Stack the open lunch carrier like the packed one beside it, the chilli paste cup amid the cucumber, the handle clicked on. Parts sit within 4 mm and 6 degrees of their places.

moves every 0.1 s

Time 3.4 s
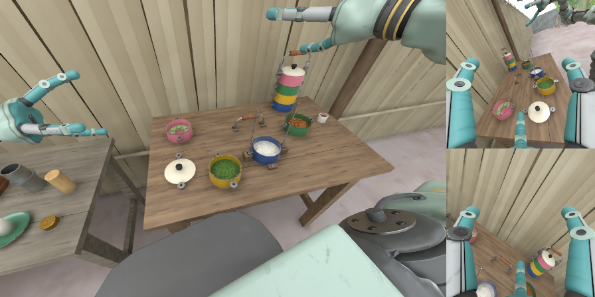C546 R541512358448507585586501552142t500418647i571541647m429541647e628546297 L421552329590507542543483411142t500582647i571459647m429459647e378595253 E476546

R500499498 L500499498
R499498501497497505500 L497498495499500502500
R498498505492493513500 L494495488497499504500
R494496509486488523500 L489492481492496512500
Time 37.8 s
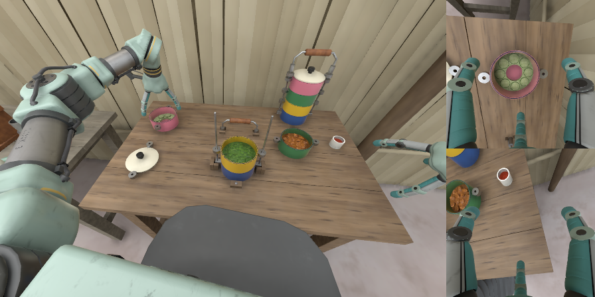C548 R622591316499586550563540433142t500418647i571541647m429541647e644559222 L431598405482596520462474589142t500582647i571459647m429459647e410548330 E512548

R477494518500494499500e499503530
R477492518500493498500e498500531 L499498498
R478491517500493497500e498496529
R479489516500493496500e497492530
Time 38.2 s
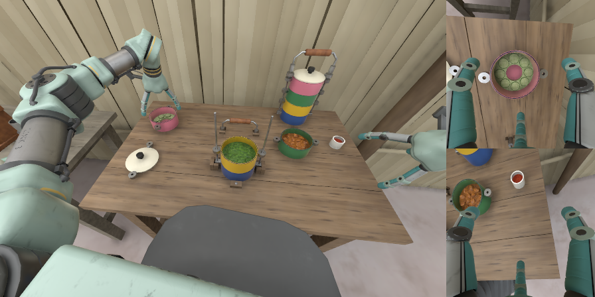C548 R614590322497586550568538438142t500418647i571541647m429541647e643560231 L431598404482596520462474589142t500582647i571459647m429459647e410548330 E512548

R481489514500494495500e497490528
R483487513500495494500e497488526
R484487511500495494500e496487525
R486486510500496494500e496486523
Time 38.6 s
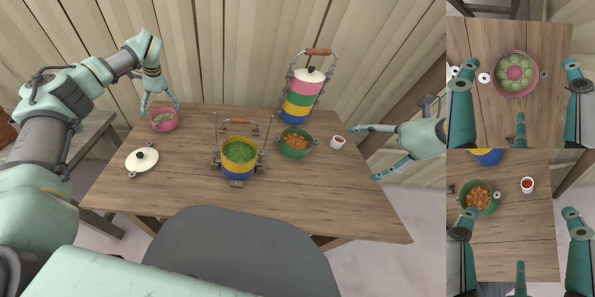C548 R609586327499587550574534442142t500418647i571541647m429541647e643555239 L431598404482596520462474589142t500582647i571459647m429459647e409548329 E512548

R488487509500496495500e496485520 Le504500502
R490488508500497495500e495485517
R492489506500497495500e496487515
R493489505500497495500e496488514
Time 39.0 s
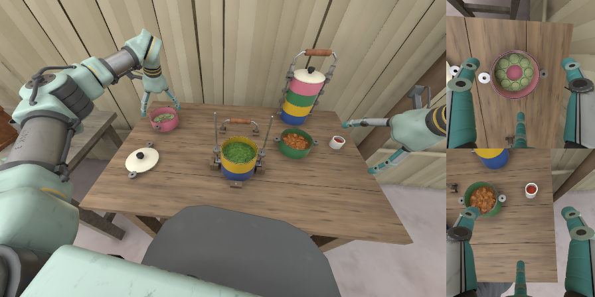C548 R605583330502587549578530445142t500418647i571541647m429541647e642551245 L431598404482596520462474589142t500582647i571459647m429459647e410548330 E512548

R494490504500498495500e496489513
R495491503500498496500e496488511
R497493502500499497500
R498494501500499497500
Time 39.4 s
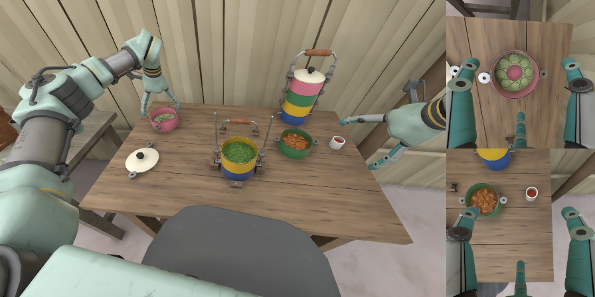C548 R604580331506587549581525447142t500418647i571541647m429541647e641547248 L431598404482596520462474589142t500582647i571459647m429459647e409548329 E512548

R498495501
hold
hold
hold
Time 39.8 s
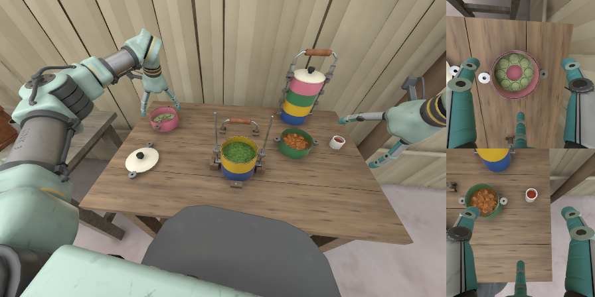C548 R603579332507587549582523447142t500418647i571541647m429541647e640546249 L431598404482596520462474589142t500582647i571459647m429459647e409548329 E512548

R494502504
R488505511
R477512521500500499500
R469517530499500499500
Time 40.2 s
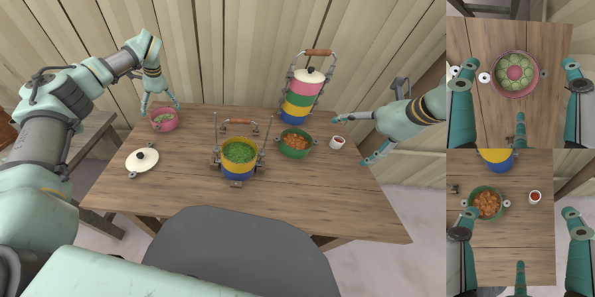C548 R600581335507587549582523447142t500418647i571541647m429541647e639546253 L431598404482596520462474589142t500582647i571459647m429459647e409548330 E512548

R460522538498501498500
R455526544497501499500
R453527545496500500500
R455526544495500502500
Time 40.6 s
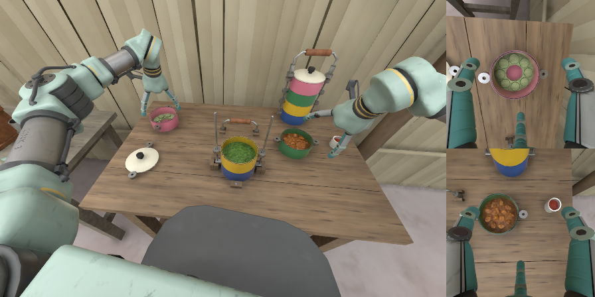C548 R585590351508589546582520446142t500418647i571541647m429541647e630548271 L431598404482596520462474589142t500582647i571459647m429459647e410548329 E512548

R461522538496500503500
R468519531497500503500
R476514523
R482510516
